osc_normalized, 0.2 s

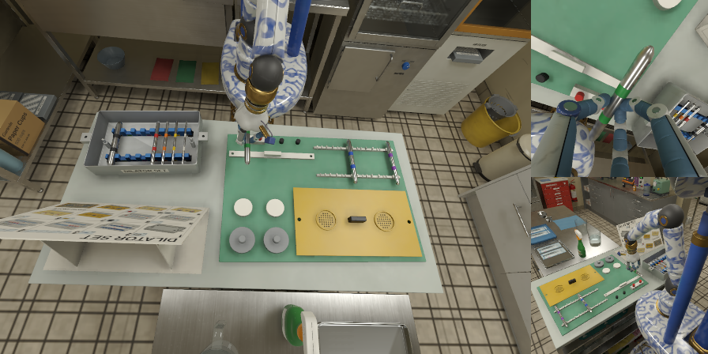R 399 -21 115, 2 -18 -98, 5 -98 18, 9, tips 0 -23 147, 7 4 145, -5 4 146. Base. Camera 811 1 732, -42 7 -91, -2 100 8

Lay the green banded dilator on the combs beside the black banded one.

[-0.008, -0.290, -0.006, -0.047, -0.003, -0.001, 1.00, 0.000, 0.000, 0.000, 0.000, 0.000, 0.000, 0.000, 0.000, 0.000, 0.000, 0.000, 0.000]
